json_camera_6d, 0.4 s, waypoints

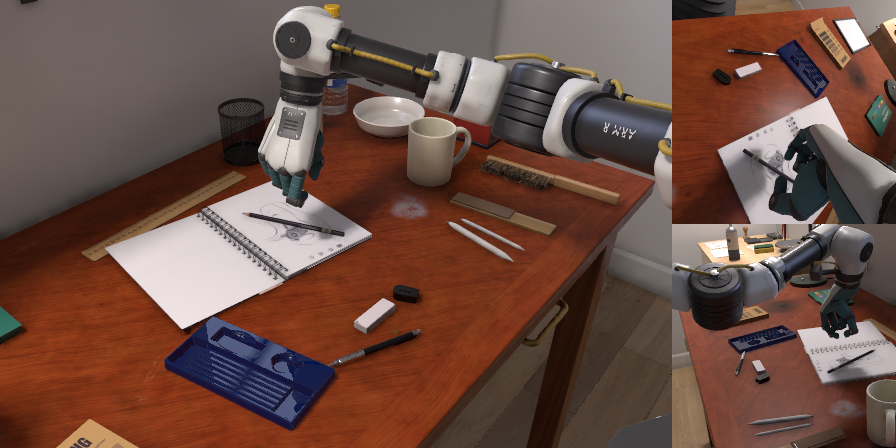R -41 -52 989, 10 58 81, -36 78 -51, 13, tips 18 28 106, 17 68 108, 6 43 74, -10 40 66, -21 39 59. Camera 586, 0 -83 -56
{"arm": {"position": [-0.041, -0.052, 0.989], "rotation": [0.929, 0.242, -0.281, -0.358, 0.781, -0.511], "gripper": 0.013, "thumb": [0.018, 0.028, 0.106], "index": [0.017, 0.068, 0.108], "middle": [0.006, 0.043, 0.074], "ring": [-0.010, 0.040, 0.066], "little": [-0.021, 0.039, 0.059]}}

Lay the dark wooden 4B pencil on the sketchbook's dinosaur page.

{"arm": {"position": [-0.036, -0.075, 0.965], "rotation": [0.927, 0.269, -0.263, -0.372, 0.758, -0.537], "gripper": 0.012, "thumb": [0.018, 0.028, 0.106], "index": [0.018, 0.066, 0.108], "middle": [0.006, 0.043, 0.074], "ring": [-0.010, 0.040, 0.065], "little": [-0.021, 0.039, 0.059]}}
